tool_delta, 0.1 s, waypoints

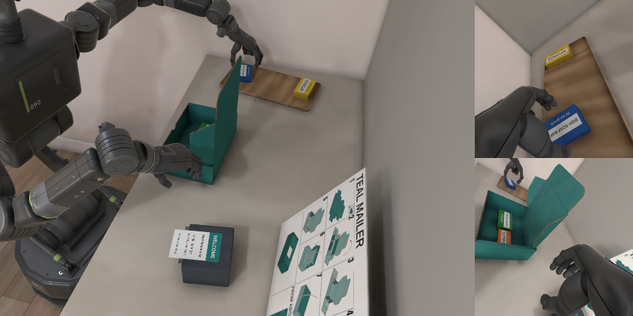R -113 714 639, 13 99 11, 77 -17 62, 45, tips 15 17 124, 21 77 126, 4 76 125, -13 77 122, -28 80 109. L 61 818 1316, 0 100 0, -100 0 6, 71, tips 16 -3 124, 24 -89 126, 7 -90 125, -10 -40 66, -21 -39 59. Base. Camera 1674, 3 71 70, 100 -4 0

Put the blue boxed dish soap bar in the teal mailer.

R499500499500500500501t500500500i500501500m500500500r500500500l500500500 L500500518500500500501t500501500i500500500m500500500r500500500l499500500 B500500500
